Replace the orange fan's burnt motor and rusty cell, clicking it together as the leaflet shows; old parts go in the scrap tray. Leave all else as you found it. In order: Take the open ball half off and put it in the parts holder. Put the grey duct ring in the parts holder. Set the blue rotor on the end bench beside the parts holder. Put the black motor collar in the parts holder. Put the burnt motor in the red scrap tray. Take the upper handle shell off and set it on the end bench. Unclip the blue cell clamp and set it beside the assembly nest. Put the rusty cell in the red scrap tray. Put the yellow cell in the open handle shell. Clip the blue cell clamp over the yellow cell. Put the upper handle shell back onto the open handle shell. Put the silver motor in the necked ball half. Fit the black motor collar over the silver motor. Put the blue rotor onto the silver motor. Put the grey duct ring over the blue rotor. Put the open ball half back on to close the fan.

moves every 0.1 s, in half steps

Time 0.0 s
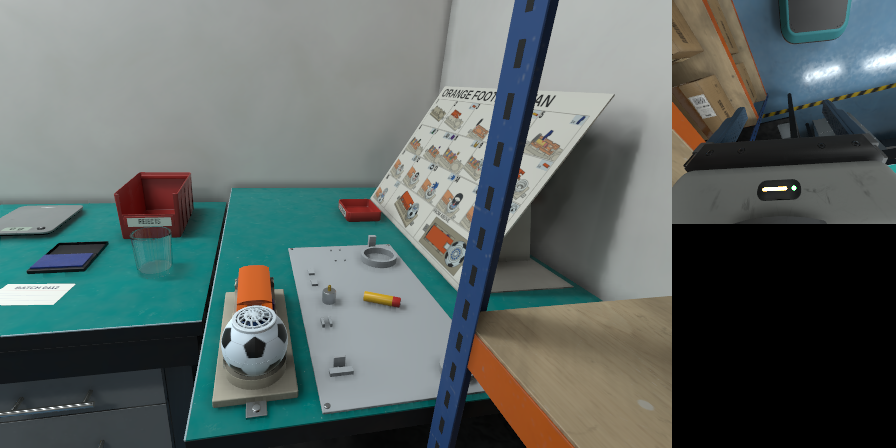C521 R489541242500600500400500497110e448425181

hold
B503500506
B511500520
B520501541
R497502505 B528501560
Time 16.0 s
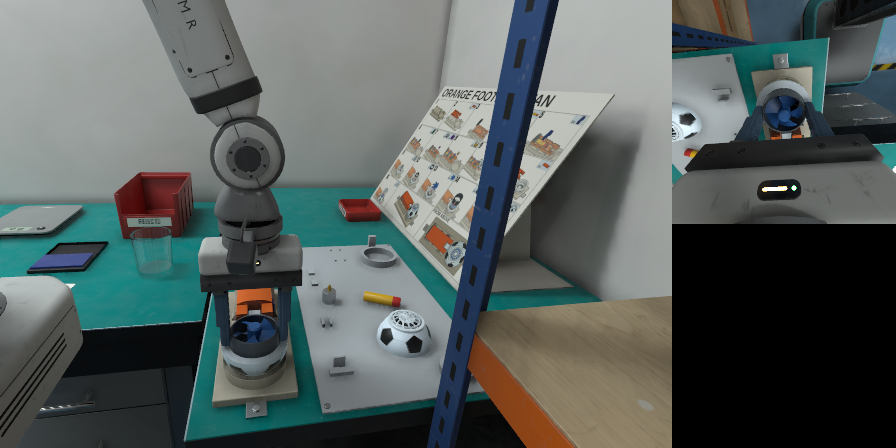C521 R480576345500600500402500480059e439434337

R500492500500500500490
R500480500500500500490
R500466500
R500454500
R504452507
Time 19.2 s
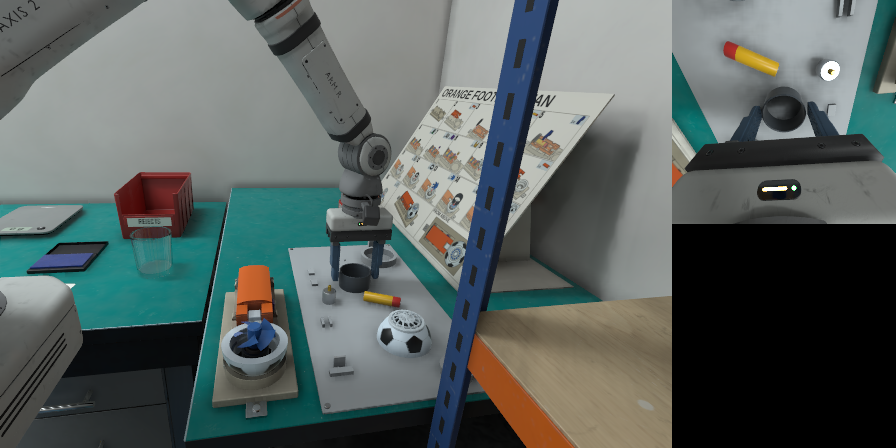C521 R515586404500600500402500480067e459459369

R493420488
R483414473
R470430448
R457456426
R447480413
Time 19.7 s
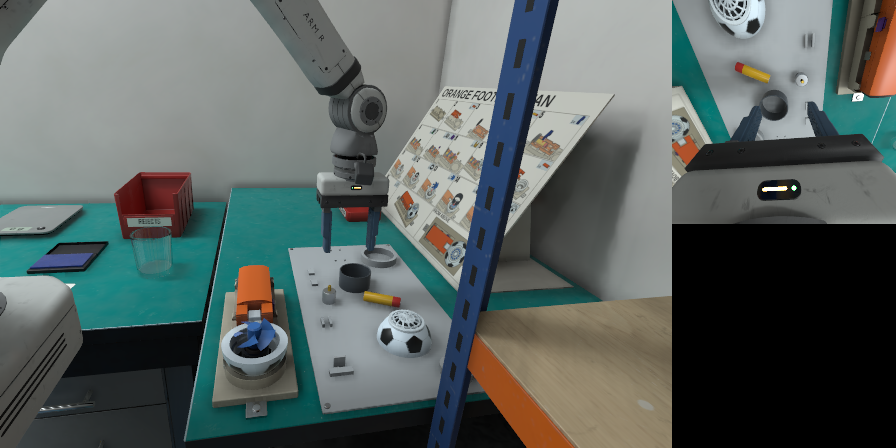C521 R509567394500600500402500479067e449446359

R443492408
R442498406
R443500404
R443500404
R441500405
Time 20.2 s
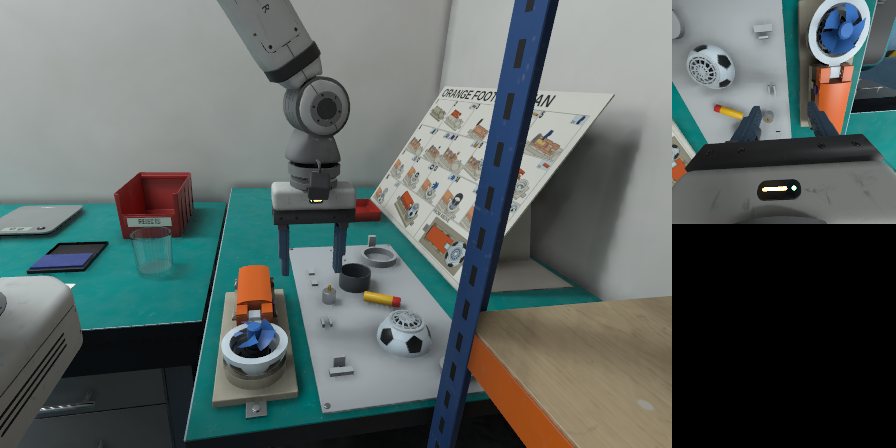C521 R494566369500600501402500479067e439436346

R442502406
R444506405
R451512417
R462522439
R477526463
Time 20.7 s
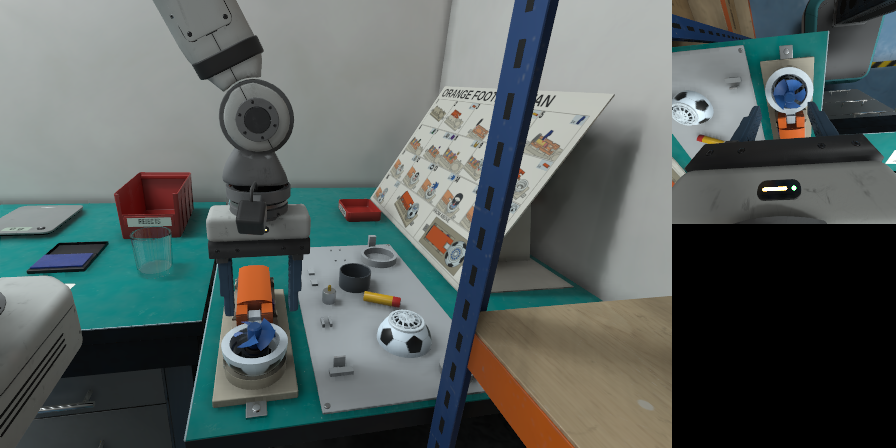C521 R482568349500600501402500480067e432431336

R491526485
R498518497
hold
hold
hold
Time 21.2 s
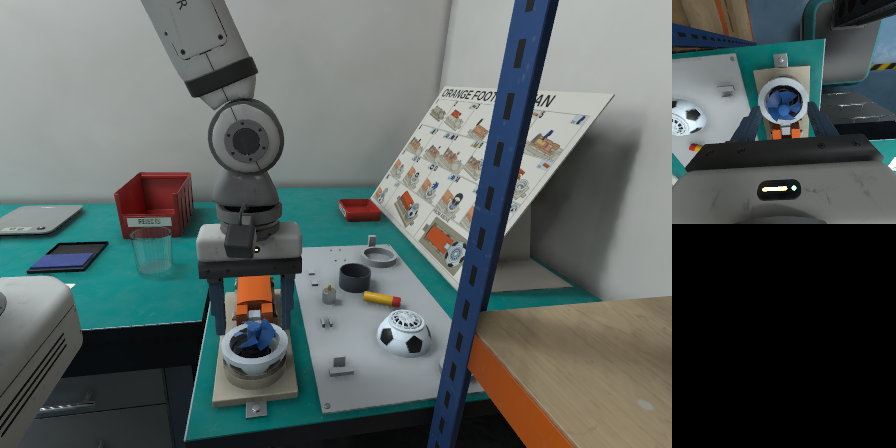C521 R480572345500600500402500480067e435432336

R500500500500502500460
R500500500500502500460
R500500500500500500460
R500500500500500500460
R500500500500500500460
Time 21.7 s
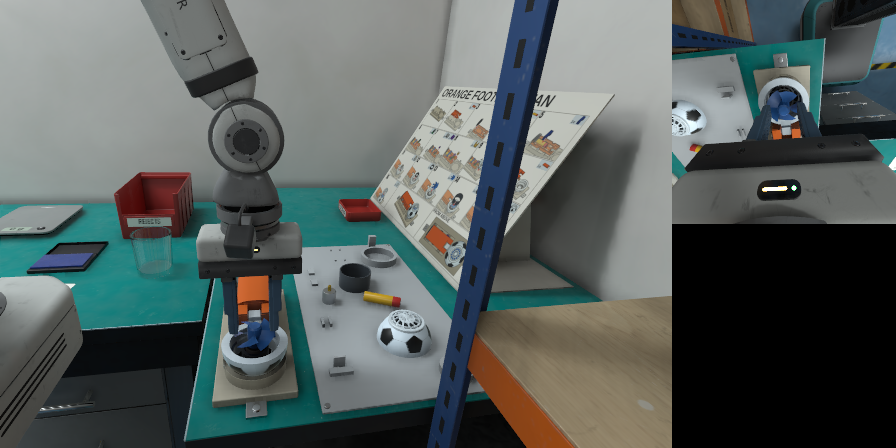C521 R480572345500600500402500480033e435432336

R500500500500500500463
hold
hold
hold
hold
R500490500
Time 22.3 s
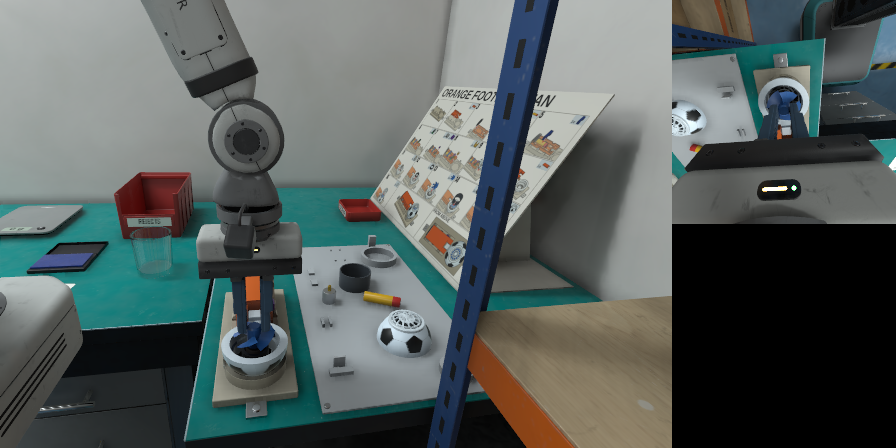C521 R480572345500600500402500480017e435432336

R500476500
R499464514
R495458538
R492466568
R489480596
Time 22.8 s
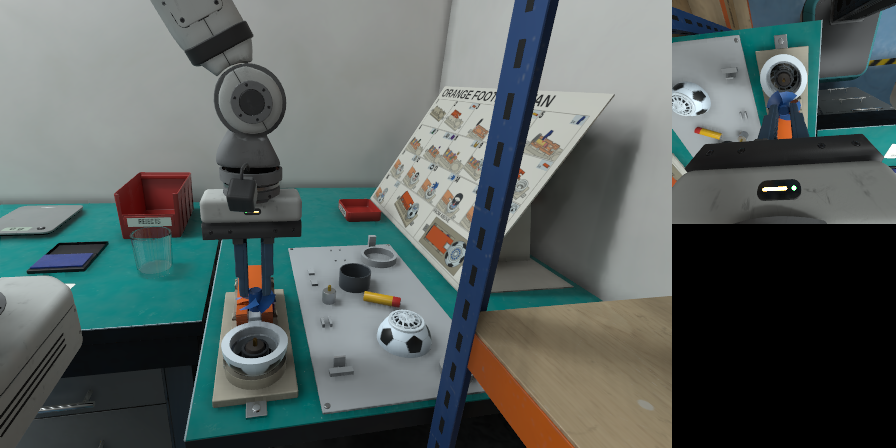C521 R479564355500600500402500480017e427429338

R487492613
R486498619
R485500617
R485502617
R485502617
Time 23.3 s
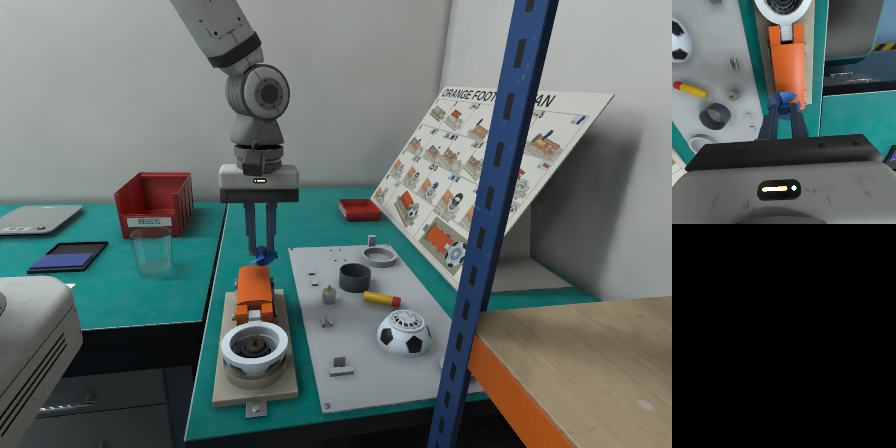C521 R475563385500600499402500480017e427432350

R486500619
R488504618
R487514616
R488536603
R490564583
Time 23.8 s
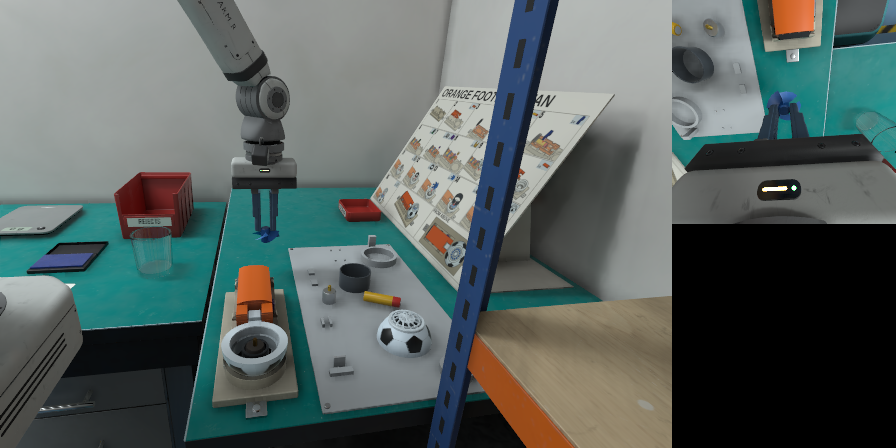C521 R471568414500600499402500480017e430438367

R494580555
R498580527
R500564507
R500542500
R500520500
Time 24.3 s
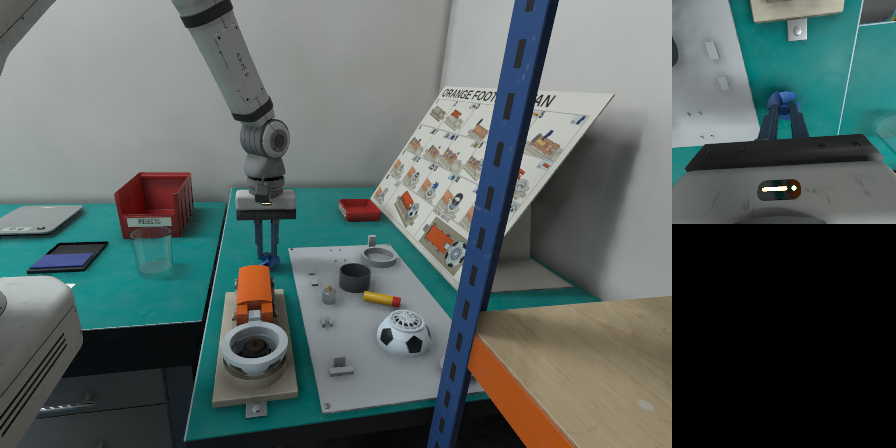C521 R471584419500600500402500480017e437448379

R500506500
hold
hold
R502500499500500500519
hold
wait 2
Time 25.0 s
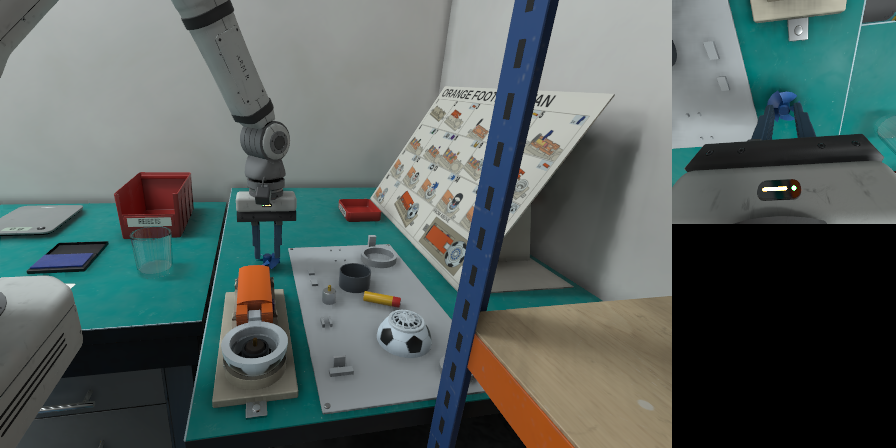C521 R471585419500600500402500480033e437449379

hold
hold
R499484498
R499452494
R501432478
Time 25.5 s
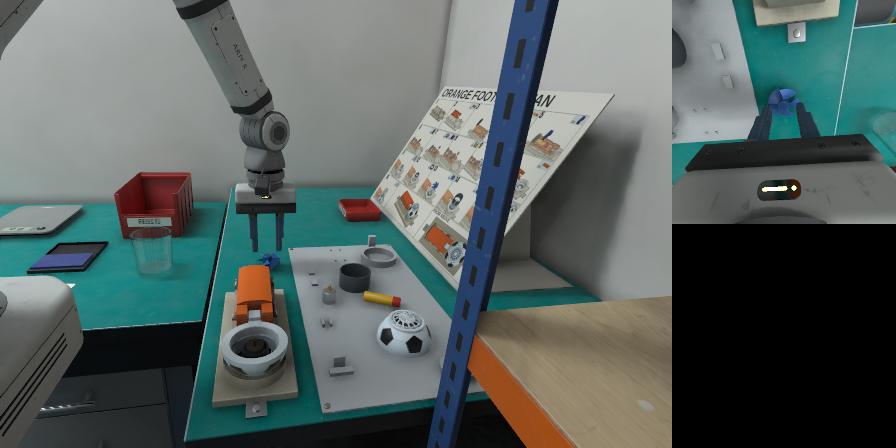C521 R471578418500600500402500480036e435446377

R505432455
R509450431
R511472411
R513490398
R513498396
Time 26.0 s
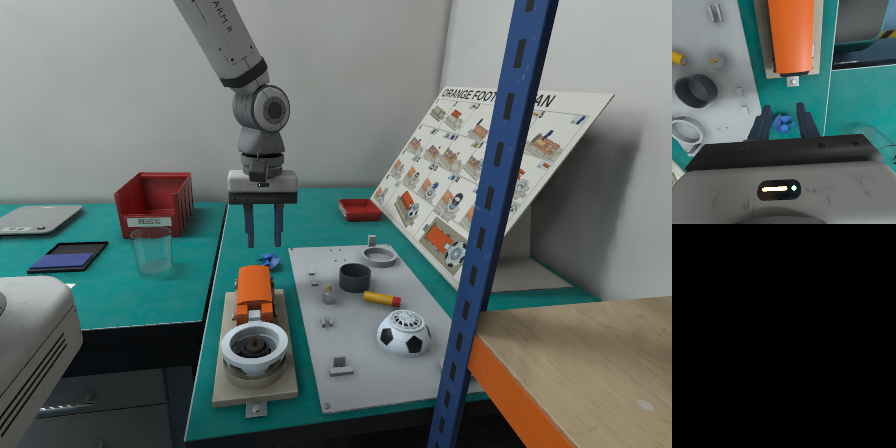C521 R474569397500600500402500480036e431437362

R513500396
R513500396
R513500396
R513500396
R512500394
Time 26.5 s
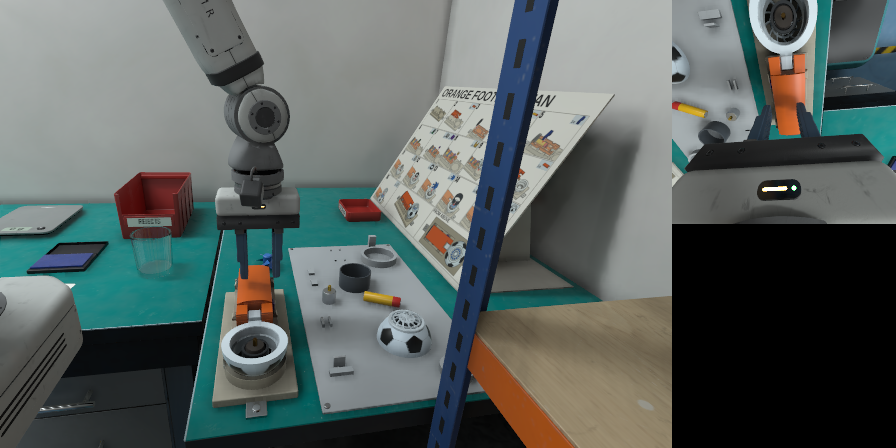C521 R477570370500600501402500480036e432433348

R512500394
R513504398
R512510406
R509518424
R507528451
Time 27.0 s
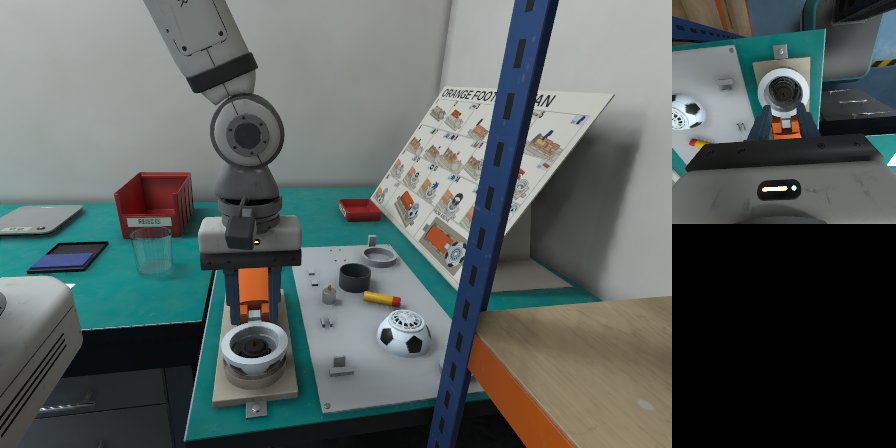C521 R479572347500600501402500480036e434432337

R504530476
R502522492
hold
R500502500
hold
hold
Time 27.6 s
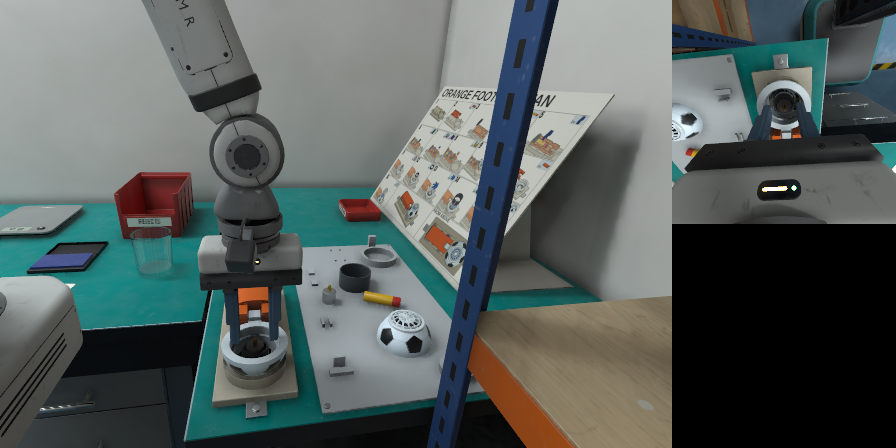C521 R480576345500600500402500480036e439434337

hold
R498502501
R498506501
R500510500
R502510499
R500510500
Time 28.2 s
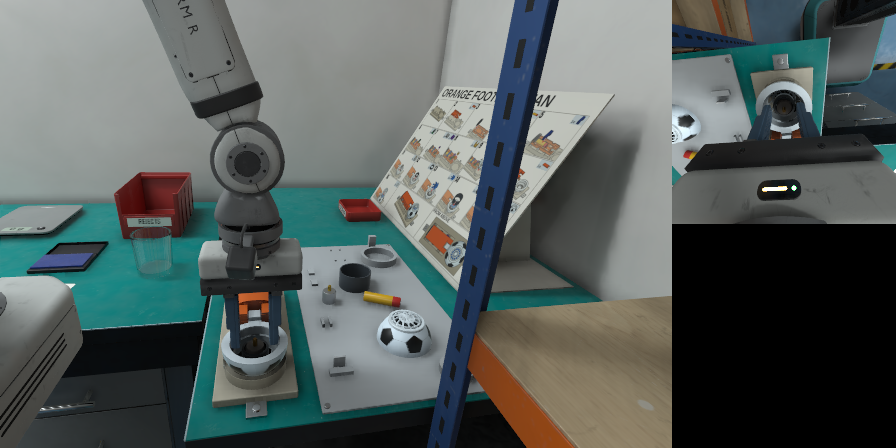C521 R480578345500600500402500480036e440435337

R500510500
R500512500
R500512500
R500508500
hold
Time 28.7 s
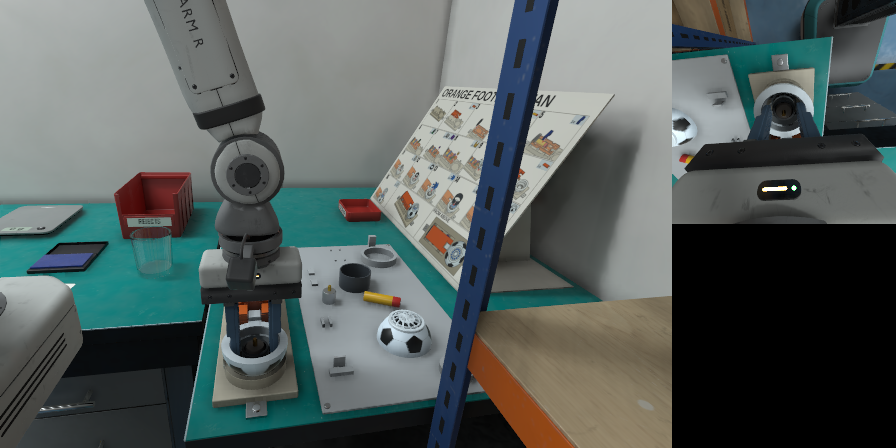C521 R480580345500600500402500480036e443436338

hold
R500500500500500500465
hold
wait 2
R498498501
R500488500
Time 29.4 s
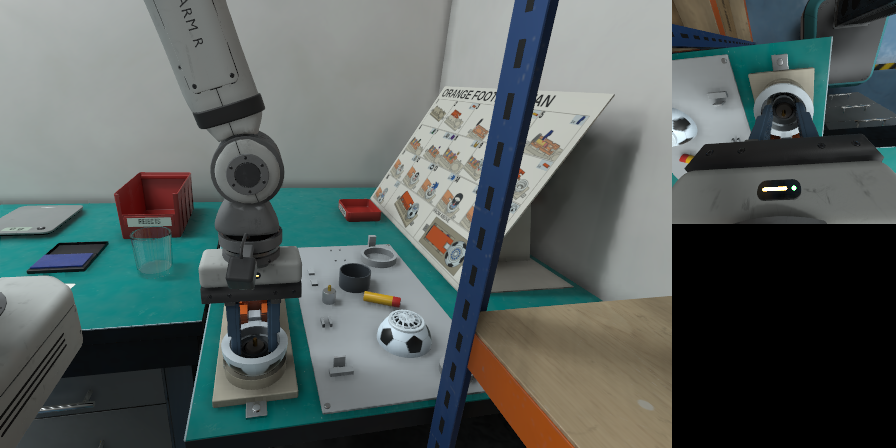C521 R480580345500600500402500480033e443436338

R500476500
R503460501
R505450504
R526452515
R549462526
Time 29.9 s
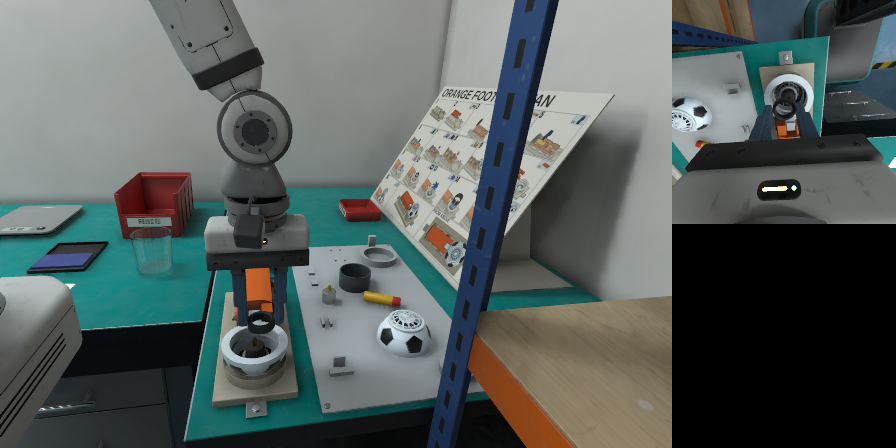C521 R483569347500600500402500480033e434432336

R572478538
R586492544
R590510548
R584530545
R566556535
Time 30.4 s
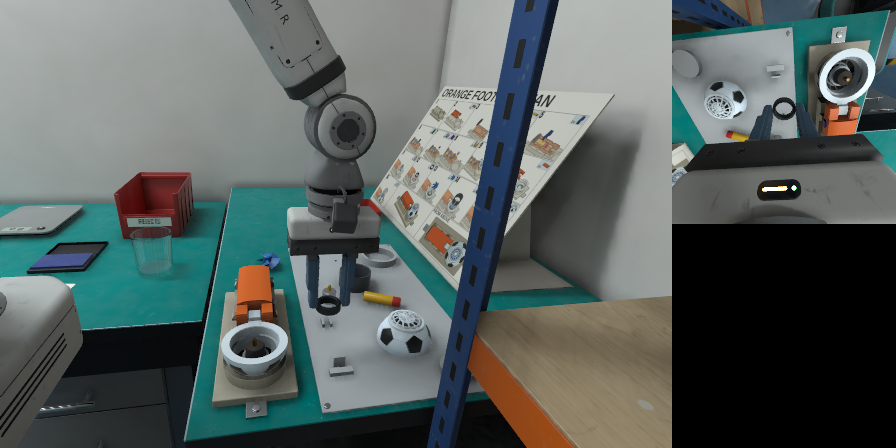C521 R504572358499600500402499480033e446439342

R542572523
R521572511
R507562503
R500542500
R499524498
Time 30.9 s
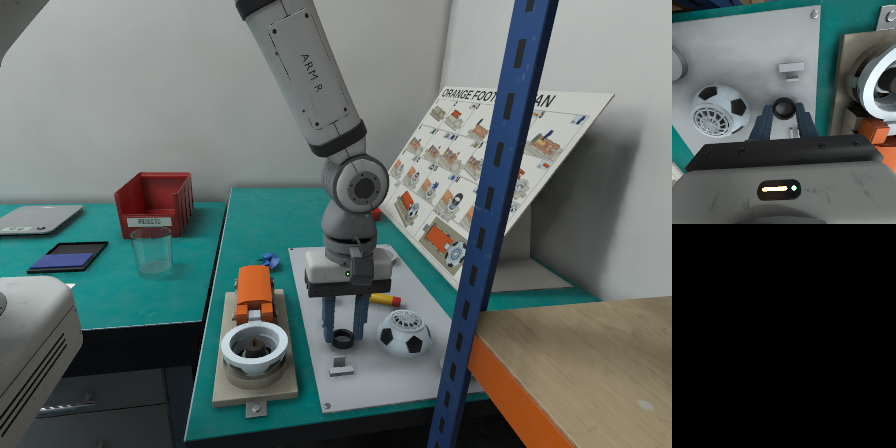C521 R509587361500600500402500480033e459450346

hold
R500502500
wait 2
R500502500500500500510
R500502500500500500506
hold
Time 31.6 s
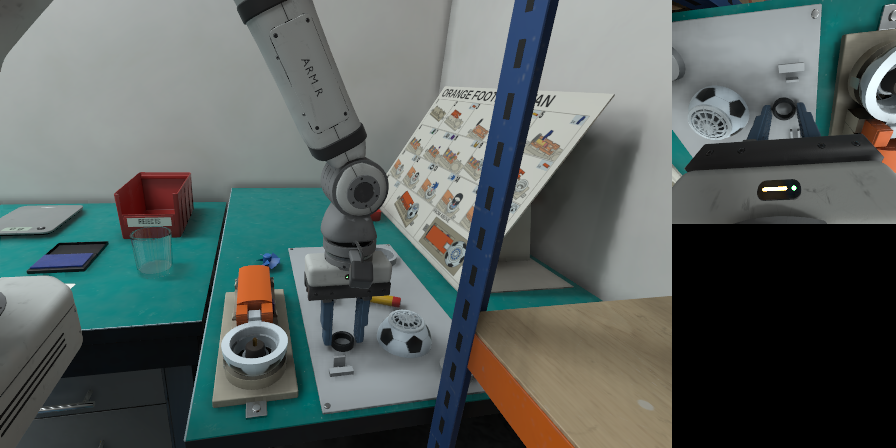C521 R508587360500600500402500480036e460451347

hold
R497480499
R494446499
R482422490
R461418479
